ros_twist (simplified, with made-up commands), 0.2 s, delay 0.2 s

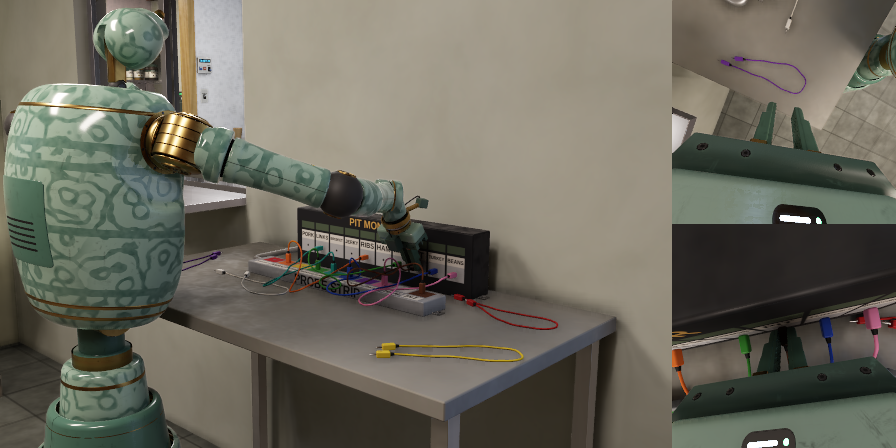R 669 -322 885, 50 0 -86, 0 -100 0, 11. L 369 368 1084, 7 -29 -96, -97 -24 0, 23. Base. Camera -767 -1447 1311, 71 68 -18, 70 -72 0

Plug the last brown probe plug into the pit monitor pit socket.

right_twist: {linear: {x: 0.000, y: 0.000, z: 0.000}, angular: {x: 0.00, y: 0.00, z: 0.00}}
right_gripper: {position: 0.023}
left_twist: {linear: {x: 0.000, y: 0.000, z: 0.000}, angular: {x: 0.00, y: 0.00, z: 0.00}}
left_gripper: {position: 0.023}
cmd_vel: {linear: {x: 0.000, y: 0.000}, angular: {z: 0.00}}
